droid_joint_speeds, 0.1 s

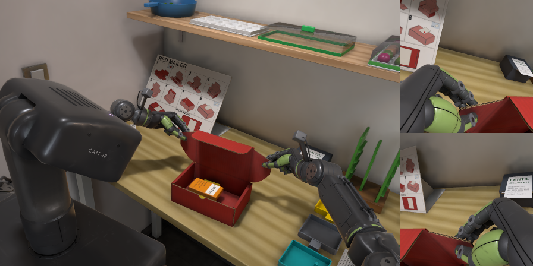R joints 89 50 -89 83 107 -29 47, 637 -145 168, 7 82 -57, 100 -8 1, 0, tips 15 37 124, 24 51 125, 6 52 125, -10 40 65, -21 39 59. L joints 55 34 -29 84 72 -60 48, 637 143 168, 7 -82 -56, -100 -9 0, 2, tips 15 -35 124, 24 -53 126, 6 -52 126, -9 -40 66, -21 -39 60. Torso joints 412. Base. Camera -166 -315 715, 77 39 -50, 48 -88 6

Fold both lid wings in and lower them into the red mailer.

[0.26, 0.15, -0.39, 0.62, -1.89, 0.19, 2.26, 1.00, 0.000, 0.000, 0.000, 0.000, 0.000, 0.000, 0.000, 0.000, 0.000, 0.000, 0.000, -0.010, 0.001, 0.000, -0.013, -0.18, 0.10, -0.07, 0.63, -0.89, 0.02, 1.19, 0.99, -0.001, -0.036, -0.008, 0.001, -0.011, -0.008, 0.001, 0.017, -0.016, 0.000, 0.000, 0.000, 0.000, 0.000, 0.000, 0.000, 0.000, 0.000, 0.00]
